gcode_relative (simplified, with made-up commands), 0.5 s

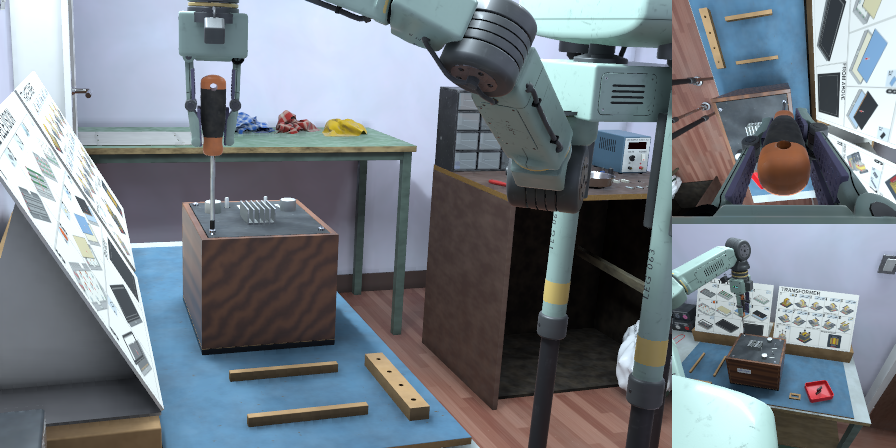R 755 76 307, 0 0 -100, 100 -9 0, 29. Base. Camera 869 1120 441, -25 -94 -24, -97 25 4

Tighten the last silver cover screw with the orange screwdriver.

G91 G1 X-0.8 Y1.1 Z-0.7 A0.1 B-0.2 C-56.5 S0.0
